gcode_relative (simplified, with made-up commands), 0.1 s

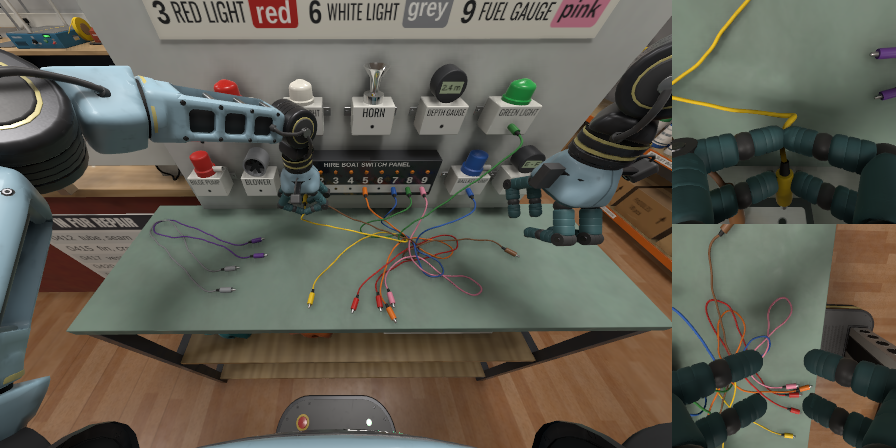R 375 -319 219, -1 0 -100, -100 -4 1, 25, tips 19 -21 109, 19 21 109, -19 21 109, -19 -20 109. L 532 75 107, 3 0 -100, 0 100 0, 0, tips 19 6 108, 19 -6 108, -19 -11 108, -19 12 108. Base. Head 0 48. Camera 132 -2 503, 67 0 -75, 0 -100 0

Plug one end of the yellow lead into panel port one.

T1 G91 G1 X0.0 Y0.0 Z0.0 A0.0 B0.0 C0.0 S25.6
T2 G91 G1 X4.9 Y-0.4 Z0.0 A0.0 B0.3 C0.3 S0.0
T2 M100 (thumb) 0.0 -1.4 -1.2
T2 M100 (index) 0.0 2.0 -2.1
T2 M100 (middle) 0.0 1.7 -1.8
T2 M100 (ring) 0.0 -2.2 -1.7
